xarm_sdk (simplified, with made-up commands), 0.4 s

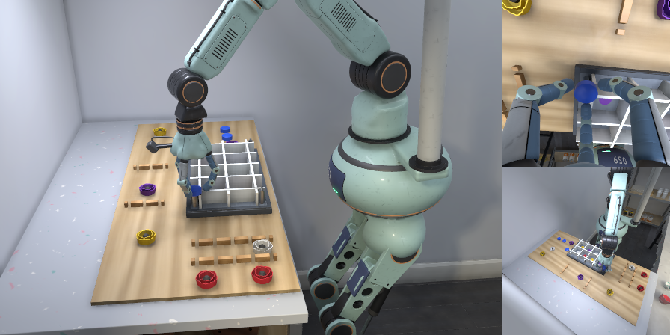R 476 159 83, 0 0 -100, -43 -90 0, 40, tips 0 -28 146, 24 14 147, -25 14 146. Base. Camera 453 1255 685, -9 -89 -45, -99 11 0
arm.set_servo_cartesian([476.3, 159.5, 83.5, 179.9, 0.2, -25.2])
arm.set_gripper_position(242)
arm.move_thumb(0.0, -28.1, 146.4)
arm.move_index(24.2, 13.8, 146.7)
arm.move_middle(-24.9, 14.4, 146.5)
base.move(0.0, 0.0, 0.0)

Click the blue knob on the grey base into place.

arm.set_servo_cartesian([475.1, 159.7, 100.6, 179.9, 0.2, -25.2])
arm.set_gripper_position(104)
arm.move_thumb(0.0, -16.3, 146.4)
arm.move_index(13.4, 7.9, 146.7)
arm.move_middle(-14.9, 8.5, 146.5)
base.move(0.0, 0.2, 0.0)
